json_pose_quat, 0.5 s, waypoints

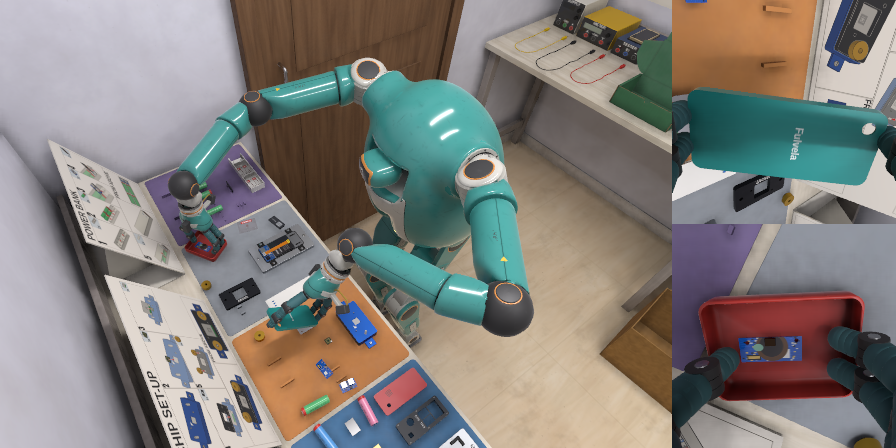R 620 -173 29, 2 -1 -100, -60 80 -2, 58, tips 0 -39 146, 12 37 148, -12 37 147. L 516 217 129, 61 -4 -79, 79 8 61, 120, tips 0 70 145, 12 -66 147, -12 -68 147. Base. Camera 661 646 1008, -32 -55 -78, -86 51 0
{"right": {"position": [0.620, -0.173, 0.029], "rotation": [0.007, -0.318, 0.948, -0.009], "gripper": 0.058, "thumb": [0.000, -0.039, 0.146], "index": [0.012, 0.037, 0.148], "middle": [-0.012, 0.037, 0.147]}, "left": {"position": [0.516, 0.217, 0.129], "rotation": [0.251, 0.644, 0.692, 0.206], "gripper": 0.120, "thumb": [0.000, 0.070, 0.145], "index": [0.012, -0.066, 0.147], "middle": [-0.012, -0.068, 0.147]}, "base": [0.000, 0.000, 0.000]}

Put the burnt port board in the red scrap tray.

{"right": {"position": [0.620, -0.174, 0.035], "rotation": [0.007, -0.319, 0.948, -0.012], "gripper": 0.072, "thumb": [0.000, -0.046, 0.145], "index": [0.012, 0.045, 0.147], "middle": [-0.012, 0.045, 0.146]}, "left": {"position": [0.516, 0.216, 0.129], "gripper": 0.104, "thumb": [0.000, 0.058, 0.148], "index": [0.012, -0.056, 0.150], "middle": [-0.012, -0.059, 0.149]}}
